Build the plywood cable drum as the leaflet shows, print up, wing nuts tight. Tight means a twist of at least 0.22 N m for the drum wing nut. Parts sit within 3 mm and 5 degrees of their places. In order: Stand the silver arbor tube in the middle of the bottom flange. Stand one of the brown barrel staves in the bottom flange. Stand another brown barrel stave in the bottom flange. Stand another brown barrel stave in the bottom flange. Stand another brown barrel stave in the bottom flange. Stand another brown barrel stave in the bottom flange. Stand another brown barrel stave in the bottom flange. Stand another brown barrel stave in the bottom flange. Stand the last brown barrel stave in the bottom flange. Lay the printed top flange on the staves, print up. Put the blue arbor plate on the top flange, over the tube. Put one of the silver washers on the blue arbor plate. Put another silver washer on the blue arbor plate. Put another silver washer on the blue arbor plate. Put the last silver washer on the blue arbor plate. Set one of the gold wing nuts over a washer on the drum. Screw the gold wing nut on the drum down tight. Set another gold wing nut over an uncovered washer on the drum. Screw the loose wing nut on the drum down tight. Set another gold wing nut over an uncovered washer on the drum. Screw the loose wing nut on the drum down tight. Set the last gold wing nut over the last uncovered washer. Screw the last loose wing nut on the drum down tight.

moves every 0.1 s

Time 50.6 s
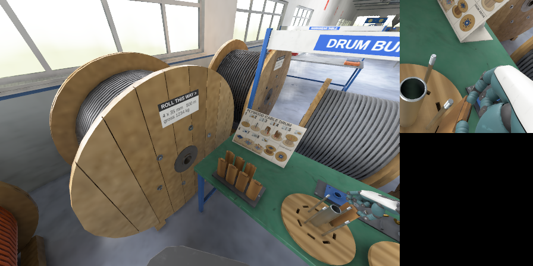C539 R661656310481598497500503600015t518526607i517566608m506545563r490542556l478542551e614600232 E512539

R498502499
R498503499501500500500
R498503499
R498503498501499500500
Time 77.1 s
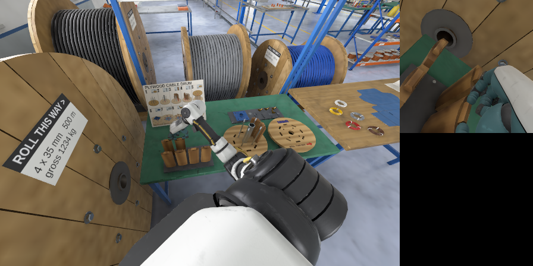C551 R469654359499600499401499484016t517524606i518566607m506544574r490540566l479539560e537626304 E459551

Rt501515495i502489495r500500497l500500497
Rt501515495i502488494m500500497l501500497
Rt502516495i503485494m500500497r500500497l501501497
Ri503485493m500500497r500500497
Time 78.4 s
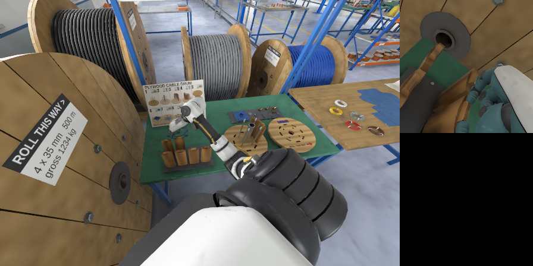C551 R469650359500600499401499484015t517526607i518566608m506545563r490542557l478541552e537625305 E459551

R501492499500501500500t501516493r500501499
R505493502500505500500
R511494504500510500500
R520495508500517500500
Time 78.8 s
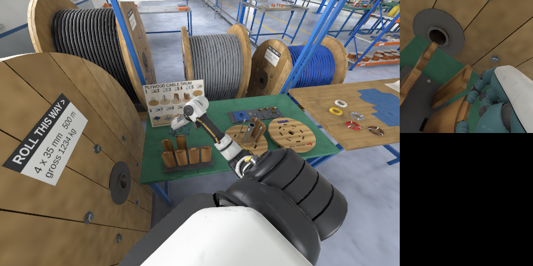C551 R472648361500600499400499494015t517526607i518566608m506545563r490542556l478542551e541624306 E459551

R528496512500524499500
R533497515500529499500
R536498516500532500500
R538498516500534500500
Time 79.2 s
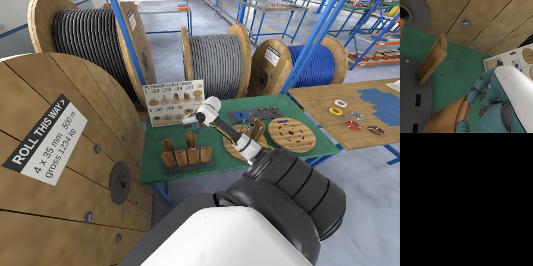C551 R487647367500600499407500536015t517526607i518566608m506545563r490542556l478542551e560618305 E459551

R538498516500534500500
R537499517500534500500
R537499517500534500500
R538499518499535500500
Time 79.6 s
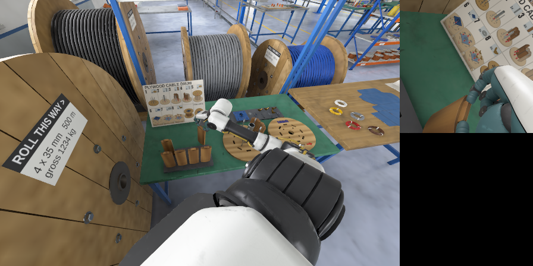C551 R503647375499600499435500576015t517526607i518566608m506545563r490542556l478542551e578607304 E459551

R537499518499535500500
R537500517500535500500
R537499517500535500500
R537499517500534500500
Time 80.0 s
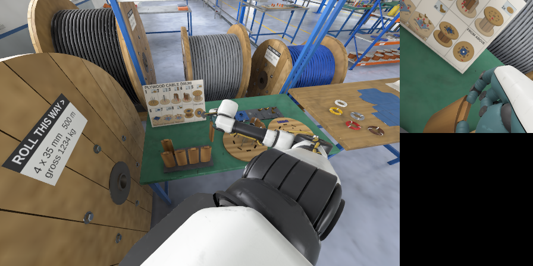C551 R519647383498600499480501598015t517526607i518566608m506545563r490542556l478542551e586597305 E459551

R537499517499534500500
R538499517499535499500
R538499517500535499500
R537499516500534500500
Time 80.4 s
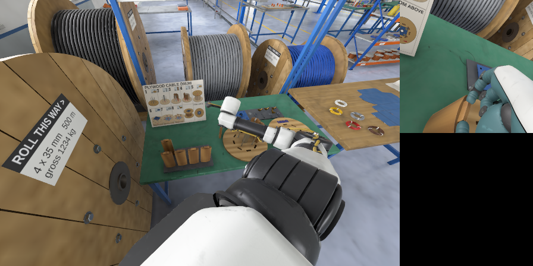C551 R535648390497600499530502595015t517526607i518566608m506545563r490542556l478542551e585595307 E459551

R537499517500534500500
R537499517500534500500
R538499516500535500500
R538498516500535500500
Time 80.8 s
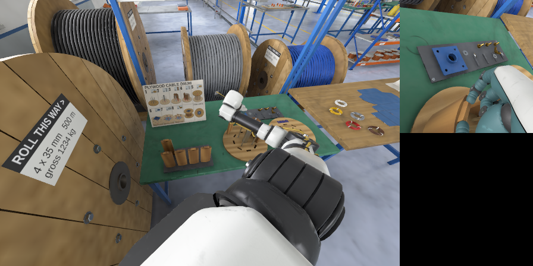C551 R551648398496600501572502569014t517526607i518566608m506545563r490542556l478542551e579600310 E459551

R536499516500534500500
R535500515500533500500
R533500513500531499500
R528501507500526499500
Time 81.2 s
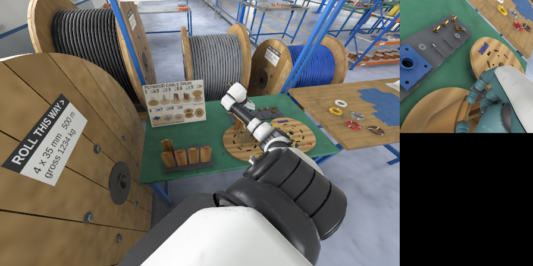C551 R566648404497600502596502529014t517526607i518566608m506545563r490542556l478542551e568604316 E459551

R521502501500520500500
R514503495500512500500
R507503491500506500500
R503502491
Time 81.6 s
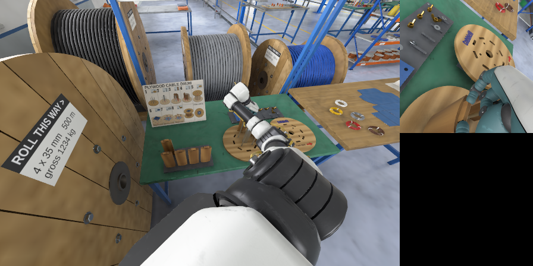C551 R572650402497600502599503513014t517526607i518566608m506545563r490542556l478542551e565604318 E459551

R501500493
hold
hold
hold
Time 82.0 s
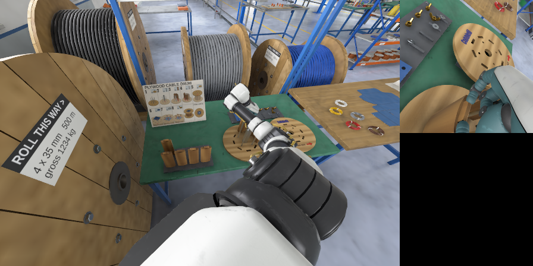C551 R572651402497600503599503514014t517526607i518566608m506545563r490542556l478542551e567603317 E459551

R499498498500501500500
R500498496
R501498496500502500500
R501498496
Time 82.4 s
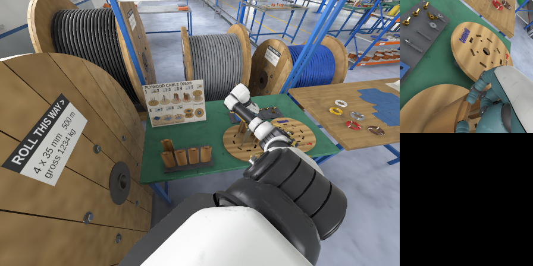C551 R573651401497600503599503511014t517526607i518566608m506545563r490542556l478542551e568603316 E459551

R500499497500501500500
R499500498t502516492i502485493r500501499l500500499
R499501499
R499502499
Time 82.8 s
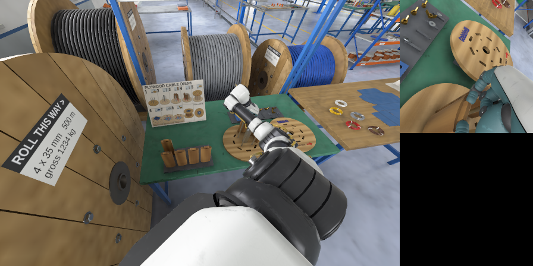C551 R572652400497600502599503511014t518526607i518567608m506545563r490543556l478542551e568603316 E459551

R499502499
R499503498
R499505498500500499500
R499507498
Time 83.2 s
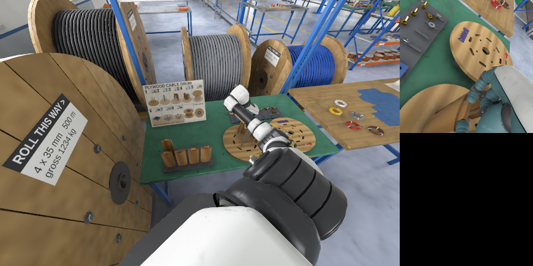C551 R573652401498600503599501511014t518527606i518567608m506545563r490543555l478542551e567604317 E459551

R498508498500500500500
R498508498
hold
R498508498
Rt501515494
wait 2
R498507498
R498505498
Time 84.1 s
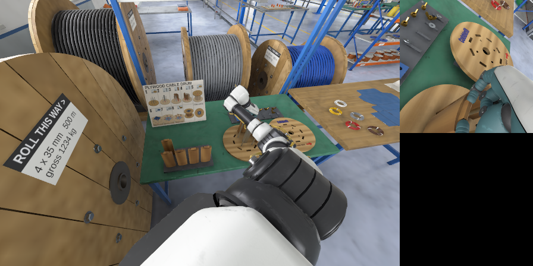C551 R573652401498600504599501511014t518527606i518567608m506545563r490543555l478542551e567604317 E459551

R498502498
R499499498
R499496498
R499493499499500501500
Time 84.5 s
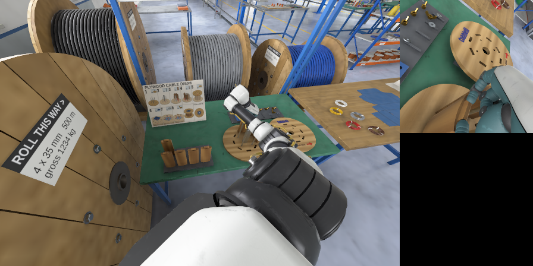C551 R572652400498600503599502511014t518526606i518567608m506545563r490543555l478542551e568604316 E459551

R499492499
R499492499
hold
hold
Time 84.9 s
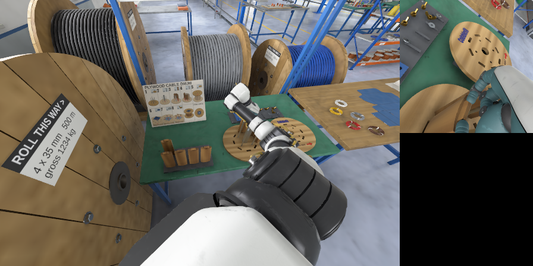C551 R572650400497600502599503511014t518526607i518567608m506545563r490543555l478542551e568603317 E459551

hold
R501499500500499500500
R502500501500498500500
R502500501500498500500
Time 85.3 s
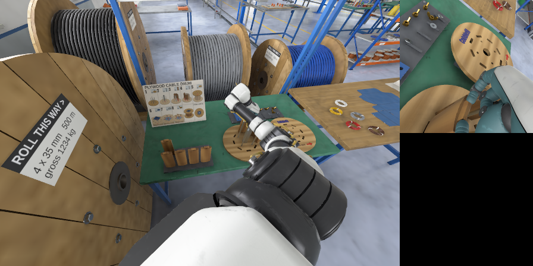C551 R573651401497600502599503513014t518526607i518567608m506545563r490543555l478542551e568603316 E459551

R501500500500498500500
R500500500
R500501499
R499502499
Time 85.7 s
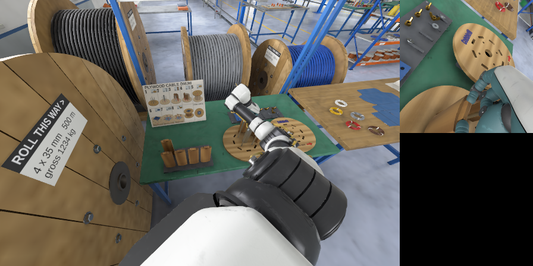C551 R573652401497600502599503514014t518526607i518567608m506545563r490543555l478542551e568603316 E459551

R499503499
R499503498501499499500
R499502497
R498502496502500498500
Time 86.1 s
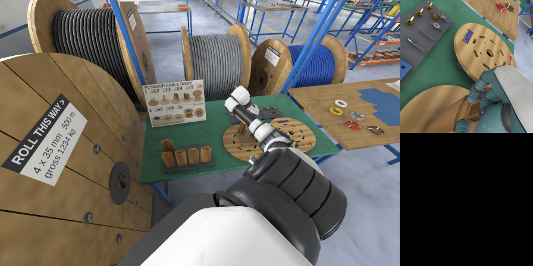C551 R573653401498600503599502515014t518526607i518567608m506545563r490543555l478542551e568604316 E459551

R497502496
R497502496502500499500
R498501497502500499500
hold
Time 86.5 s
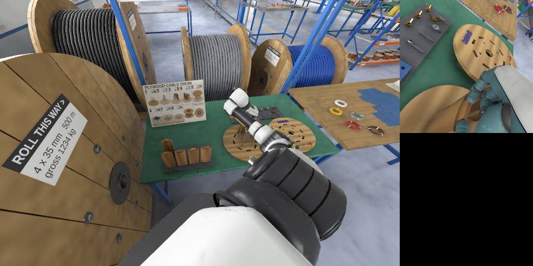C551 R573654400500600506599499515014t518527606i518567608m506545563r490543555l478542551e568605314 E459551

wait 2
R499499499t500508497i501491496
R499498498t500500501i500499500
Rt500498500i500502500
R499498499t500495500i500504500
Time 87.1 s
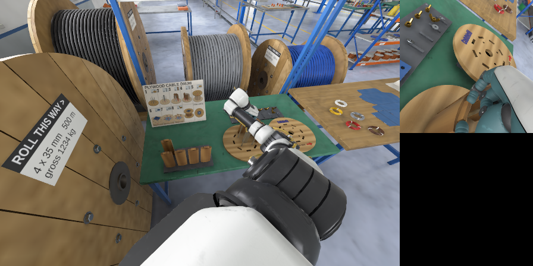C551 R572654400500600506599499515016t518525607i518568608m506545563r490543555l478542551e569605314 E459551

R499495499i500505500
R499490499
R498482499500499500500t499499500i499502500m500499504r500498504l500499503
R496477498499497500500t499500500m500498507r500499503
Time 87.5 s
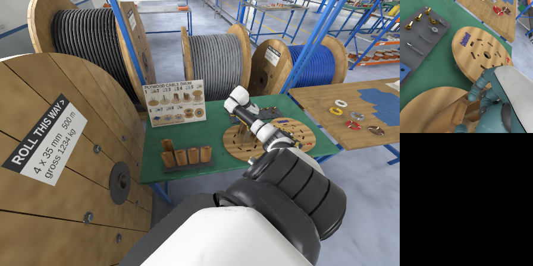C551 R572650400499600506599500516022t518521607i517572608m506544565r490542557l478541552e571603314 E459551

R488477495499492500500m500498507r500498507l501498506
R480479492498486499500m500500506r500499504l501499503
R470486489497478499500m500501505
R462491486497472499500r500500502l500500502
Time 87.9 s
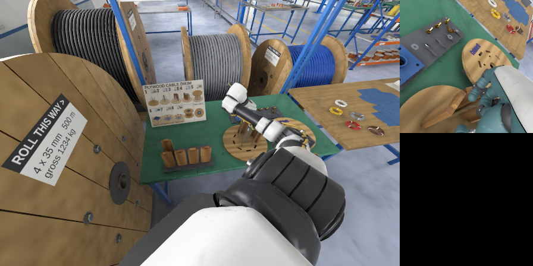C551 R562643397500600503592499539021t517521607i517572608m506543573r490541562l478539556e577598313 E459551

R457496484496468498500t499500500
R454498484496466498500r500500502
R452499484496466498500r500500502l501500502
R452499484497466497500r500500502
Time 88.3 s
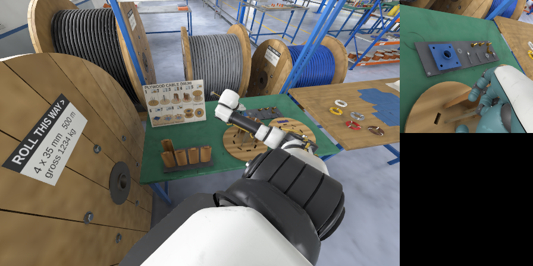C551 R544642390504600498563499578022t516521607i517572608m506544574r490541565l479539559e579601309 E459551

R453499483498466497500
R453499483498466497500
R453499483498465496500
R453499484499466496500
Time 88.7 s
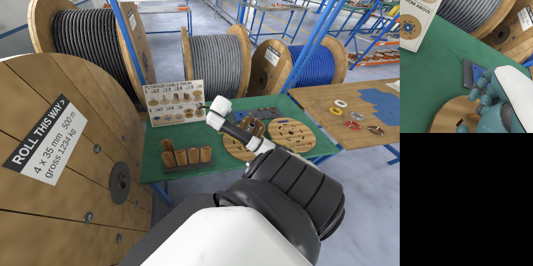C551 R525642383510599499517499598022t516521607i517572608m506544574r490541566l479539559e573611304 E459551

R453499483500466496500
R453499483500466496500
R453499483500466496500
R453499482501465496500
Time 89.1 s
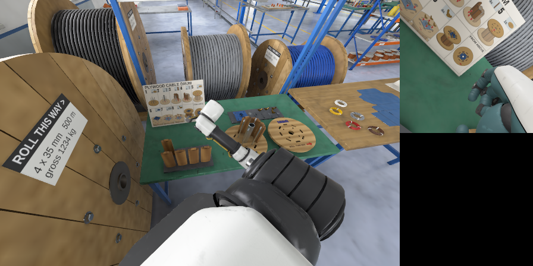C551 R506642376515599506468500595022t516521607i517572608m506544574r490541566l479539559e560623297 E459551

R454499482502465496500
R454499482502466496500
R454499482502466497500
R454499482503465497500
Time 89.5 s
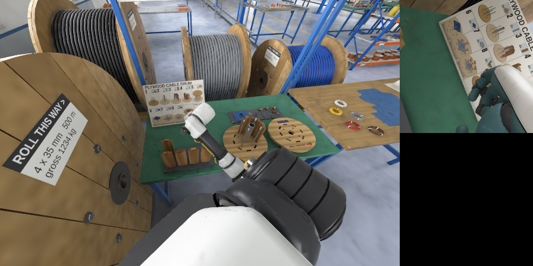C551 R487642369515597517427500568022t516521607i517572608m506544574r490541566l479539559e544630292 E459551

R455499482504466497500
R455499481504466498500
R455499482504465499500
R457499483504466499500
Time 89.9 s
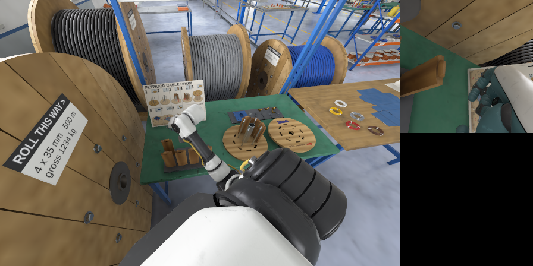C551 R468642362506596528403499524022t516521607i517572608m506544574r490541566l479539559e529633288 E459551

R459502483504468499500
R463505485504472500500
R472509488503478500500
R482511492502485500500
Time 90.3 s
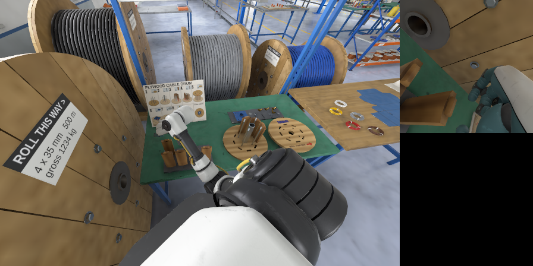C551 R454645357496594533401500488022t516521607i517572608m506544574r490541566l479539559e518633287 E459551

R491511495501492500500
R497508498
hold
hold
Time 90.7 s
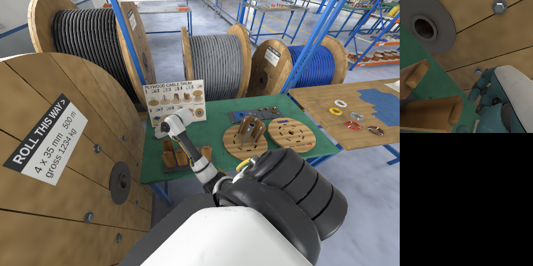C551 R452649357494594534401500483022t516521607i517572608m506544574r490541566l479539559e516633286 E459551

hold
R499502499
R499505499
R499508499
R499508499
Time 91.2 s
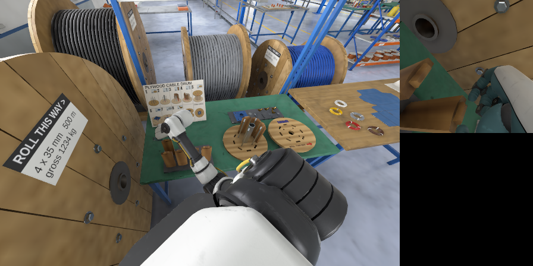C551 R452651357494594534401500483022t516521607i517572608m506544574r490541566l479539559e517633285 E459551

R499507499
R499505499
hold
hold
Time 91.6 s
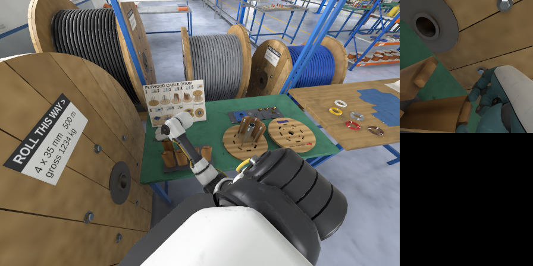C551 R452653357494594534401500483021t516521607i517572607m506544574r490541566l479539559e517633285 E459551

Rt501505500i501495501
R500500499
hold
Rt500498499i500495500
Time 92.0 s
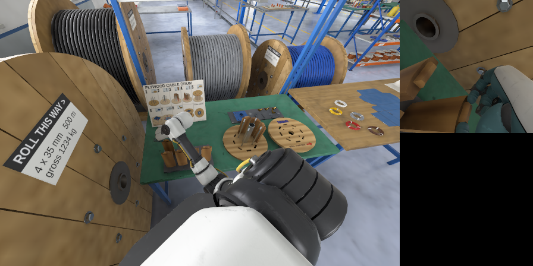C551 R452653357494594534401500483016t517525607i518567608m506544574r490541566l479539559e517633285 E459551

Ri500495500
Rt500502499i500498499
Rt501510497i501494497m500500497r500500498l500500498
R500499500t501516495i502490495r500500497
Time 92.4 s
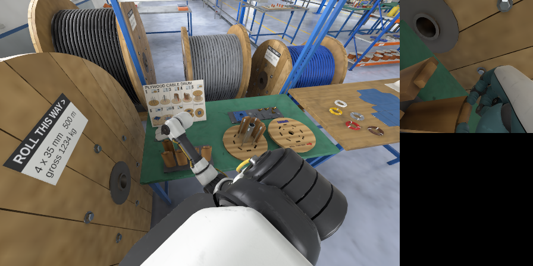C551 R452653357494594534401500483015t517525606i517566607m506544573r490541565l479539559e517633284 E459551

R500495499t501515495i502487494m500500497l501500497
R500490499t501514495m500500497r500500497
R499485499t501509497i502490497m500500497r500500497l501501498
R500486500500501500500t500506497i501492497m500500497l500500498
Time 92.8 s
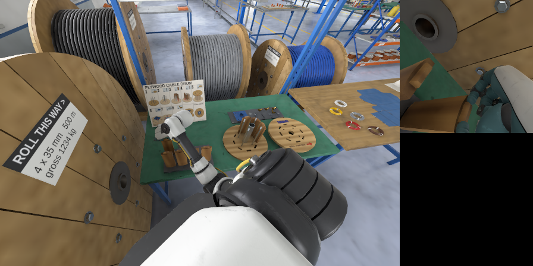C551 R452650356494594534401500483014t517526607i517566608m506544569r490541561l479540556e516633285 E459551

R501490500t500507497m500500497r500500497l500500498
R507493502500505500500t501509496i502490495m500500497l500500498
R515494505500511500500t500511495i502489494m500500497r500501497l500501498
R527495509499518500500t500512495i502487494m500500497l500501498
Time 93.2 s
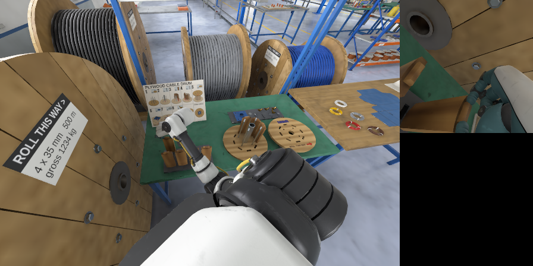C551 R455647358497594534400500491014t518526607i517566608m506544565r490541559l479540553e519633286 E459551

R539496514499525500500t500514494i502486493m500501498
R548497517499532500500t501516493i503484492m500501498r499501498l500501499
R551498519500535500500l500501499
R552499520500536500500
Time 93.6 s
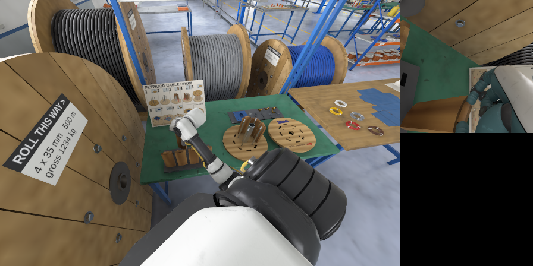C551 R474647365510595530406500533015t518525607i517566608m506545563r490542556l478541551e533634286 E459551

R553499521500536500500r500501499
R552499521499536500500
R552499522499536500500
R552499522500536500500
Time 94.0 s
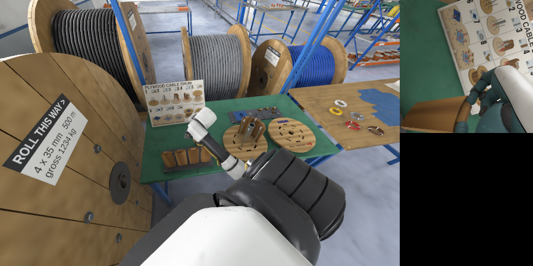C551 R497647374523595520435500576015t518525608i517566608m506545563r490543556l478542551e549630290 E459551

R553499522500537500500
R553499522500537500500
R553499522499536500500
R553499522499536500500
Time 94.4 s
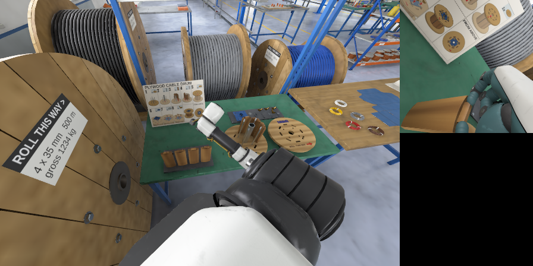C551 R520647383529596505483500598015t518525608i517566608m506545563r490543556l478542551e561622298 E459551

R552499522500536500500
R552499522500536500500
R552499521500536500500
R548500517501532500500
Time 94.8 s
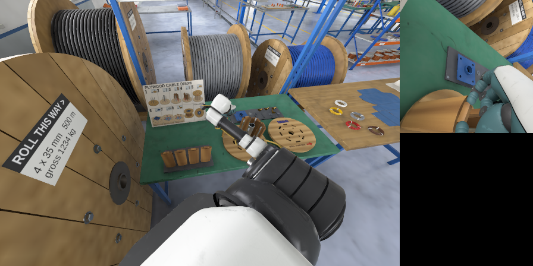C551 R542648392526596490534501594015t518525608i517566608m506545563r490543556l478542551e565614307 E459551

R542501512501526500500
R534502506500519500500
R524503499500511499500
R514503495500505499500t500514493i503486493
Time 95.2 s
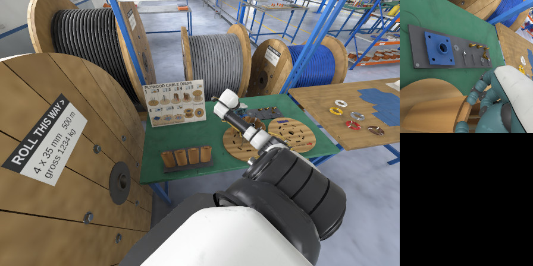C551 R556649395522596483560501580015t518525608i517566608m506545563r490543556l478542551e568609311 E459551

R508502495t499509496i502491496
R503500496t498507496i501493497
hold
hold
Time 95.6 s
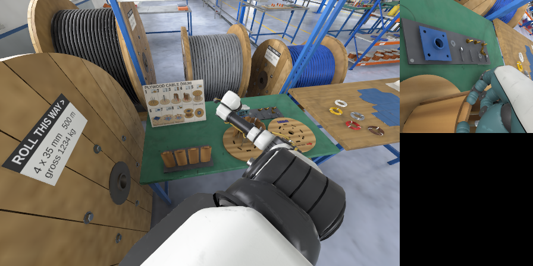C551 R559650394522596483561500579015t516526607i517566608m506545563r490543556l478542551e570608310 E459551

Rt500506497
Rt501508496i502490495
Rt501510495i502488494
R500498500t501512494i503486493
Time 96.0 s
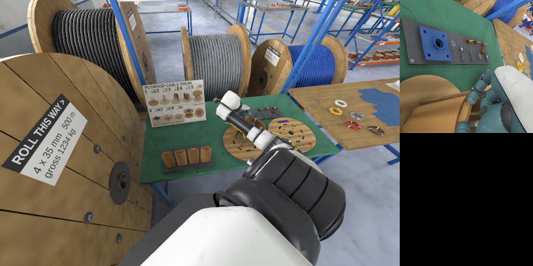C551 R559650394523596482561500580015t517526607i517566608m506545563r490543556l478542551e570608310 E459551

R501498501t501513494i503485493
R501498502t501515493i503484491
R501498502
R500499501
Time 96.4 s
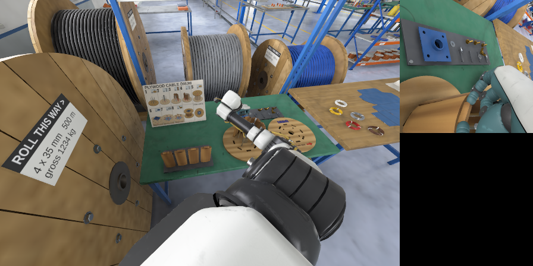C551 R559650395523596482561500579015t517526607i517566608m506545563r490543556l478542551e570608310 E459551

R500500499
R499502499
R499503499
R500503498501500501500
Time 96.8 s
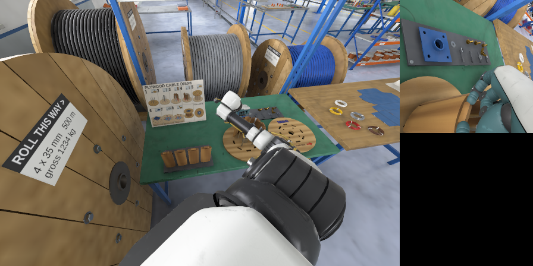C551 R559651395523596483561500580015t517526607i517566608m506545563r490543556l478542551e569608310 E459551

R501505496501501501500
R501507495502501501500
R501508495502501501500
R501508496
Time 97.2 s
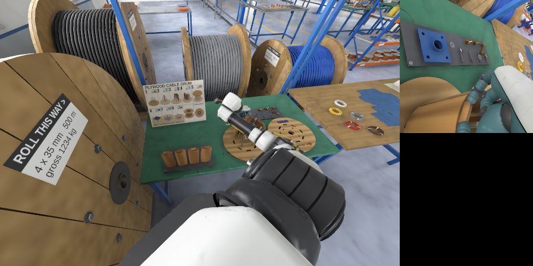C551 R560652395521597486561498579015t516526606i517567607m506545563r490543556l478542551e572607310 E459551

R501509497500501501500
hold
hold
R500508497499500500500
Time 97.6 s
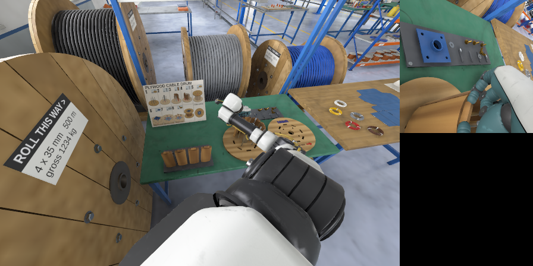C551 R560652395521597487562497579015t516526606i517567607m506545563r490543556l478542551e573607310 E459551

hold
hold
R500506498
R500505499498500500500
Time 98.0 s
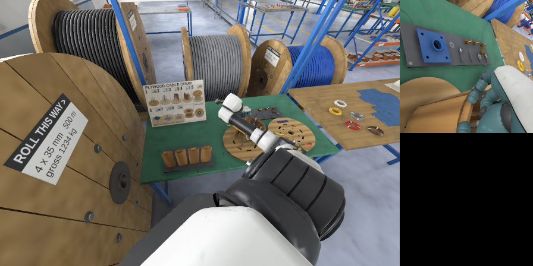C551 R560652395521597487562497579015t516526606i517567607m506545563r490543556l478542551e574607310 E459551

R499502500
R498499501497500499500
R498496501497499499500
R498493501498499499500
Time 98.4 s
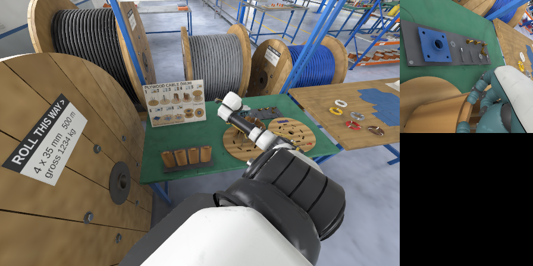C551 R560651395521596484561500579015t516526607i517566607m506545563r490543556l478542551e572607309 E459551

R498492500
R498493500499500499500
hold
hold
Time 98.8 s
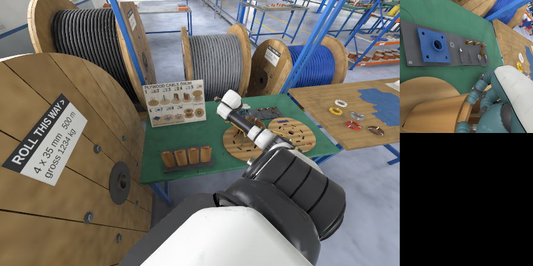C551 R560650395522596483561500579015t517526607i517566607m506545563r490543556l478542551e571607311 E459551

hold
R499498498
R499499497
R499499496
R498499495
